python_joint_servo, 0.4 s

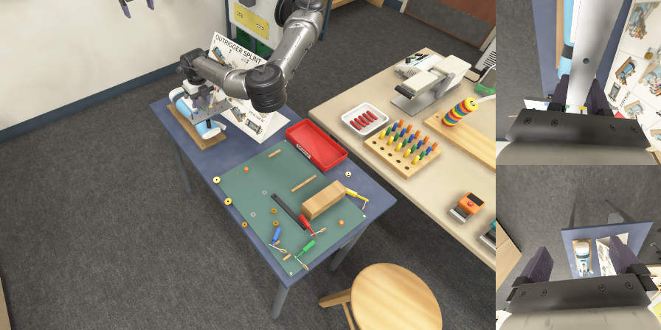R joints 132 74 -122 127 -76 91 -41, 380 -360 341, 0 0 -100, -100 -1 0, 94. L joints 88 32 -103 121 81 -79 -4, 406 89 169, 0 0 -100, -100 7 0, 32. Torso joints 359. Base. Camera 817 871 927, -38 -46 -80, -77 64 -1
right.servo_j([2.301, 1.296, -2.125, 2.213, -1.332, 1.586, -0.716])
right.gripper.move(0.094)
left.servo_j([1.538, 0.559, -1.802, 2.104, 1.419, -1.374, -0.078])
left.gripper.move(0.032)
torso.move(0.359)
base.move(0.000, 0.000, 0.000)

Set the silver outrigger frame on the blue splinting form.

right.servo_j([2.301, 1.296, -2.125, 2.213, -1.332, 1.585, -0.717])
left.servo_j([1.532, 0.515, -1.793, 2.068, 1.422, -1.377, -0.071])
left.gripper.move(0.000)
